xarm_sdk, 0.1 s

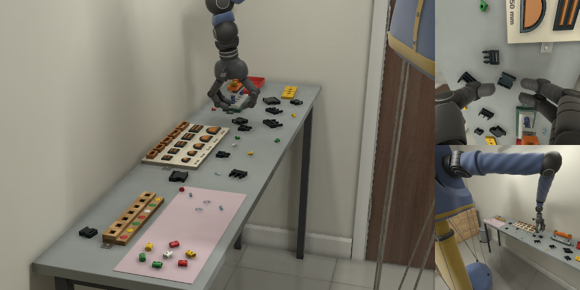R 445 -790 57, -16 -14 -98, 89 -44 -9, 43, tips 0 -33 159, 15 32 160, -15 32 160. Base. Camera 647 1338 722, -6 -93 -35, -100 6 1
arm.set_servo_cartesian([445.3, -790.1, 57.3, -175.0, 11.0, 64.8])
arm.set_gripper_position(239)
arm.move_thumb(0.0, -33.3, 158.8)
arm.move_index(15.2, 32.1, 160.3)
arm.move_middle(-15.2, 31.8, 160.1)
base.move(0.0, 0.0, 0.0)

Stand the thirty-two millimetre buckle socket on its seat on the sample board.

arm.set_servo_cartesian([446.8, -788.5, 55.7, -176.8, 14.6, 53.1])
arm.set_gripper_position(240)
arm.move_thumb(0.0, -34.0, 158.9)
arm.move_index(15.2, 32.2, 160.2)
arm.move_middle(-15.2, 31.6, 160.1)
